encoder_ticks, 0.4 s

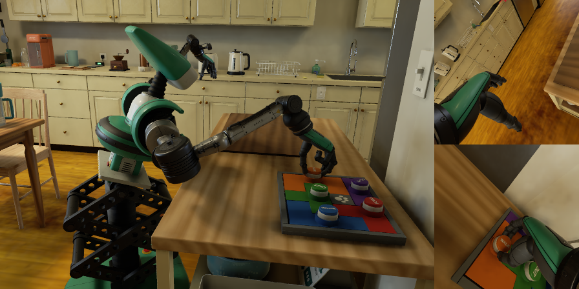R joints 119 98 -76 104 80 -79 23, 500 -527 913, -2 1 -100, 95 -32 -2, 36, tips 15 20 124, 24 71 125, 6 71 125, -10 43 56, -22 41 51. L joints 109 76 -38 91 64 -110 29, 510 510 1057, 0 0 -100, -87 -49 0, 96, tips 15 12 123, 21 -106 124, 4 -106 125, -12 -107 122, -28 -104 102. Torso joints 89. Base. Camera -79 -1268 1284, 33 89 -32, 94 -34 2
3401,3167,1184,3230,2961,1152,2315,36,15,20,124,24,71,125,6,71,125,-10,43,56,-22,41,51,3286,2911,1612,3084,2776,802,2373,96,15,12,123,21,-106,124,4,-106,125,-12,-107,122,-28,-104,102,89,0,0,2048

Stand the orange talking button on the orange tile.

3400,3167,1185,3230,2961,1150,2315,39,15,18,124,24,73,125,6,72,125,-10,43,56,-22,41,51,3286,2910,1612,3084,2776,802,2373,96,15,12,123,21,-106,124,4,-106,125,-12,-107,122,-28,-104,102,89,0,0,2048
